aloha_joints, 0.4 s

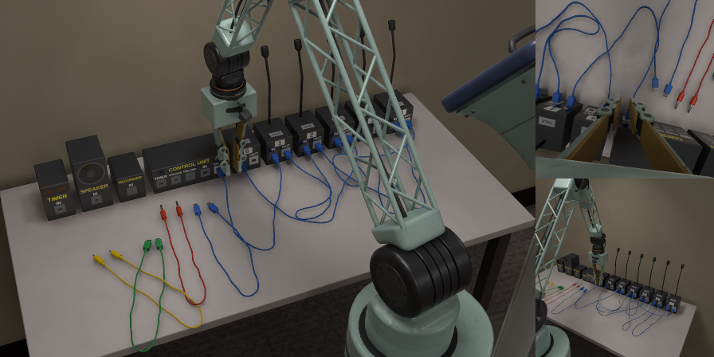R joints 79 37 113 -1 29 5, 166 -686 85, 0 0 -100, 99 12 0, 21. Torso joints 52. Base. Camera 626 729 1317, -28 -70 -65, -93 37 0
[1.372, 0.649, 1.980, -0.010, 0.511, 0.090, 0.12, 0.052, 0.000, 0.000, 0.000]

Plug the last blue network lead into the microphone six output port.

[1.264, 0.637, 2.024, 0.006, 0.481, 0.035, 0.12, 0.052, 0.000, 0.000, 0.000]
